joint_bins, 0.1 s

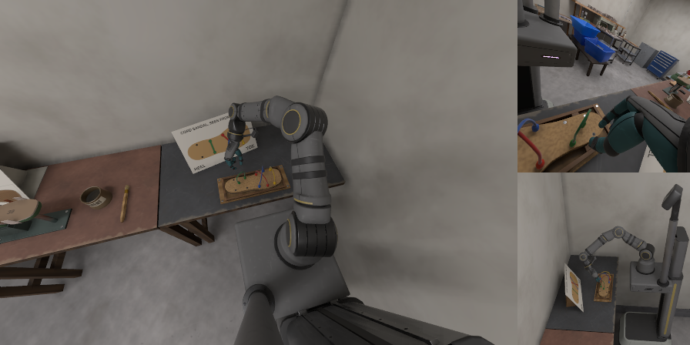R joints 15 52 37 82 -1 77 -97, 419 131 118, -24 -22 -95, -51 86 -7, 11, tips 13 23 105, 13 55 105, 6 37 62. Torso joints 564. Base. Camera 6 143 740, 49 -12 -86, -24 -97 0

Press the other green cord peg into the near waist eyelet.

139 112 136 153 132 108 118 33 128 128 128 128 128 128 128 128 128 128 128 128 128
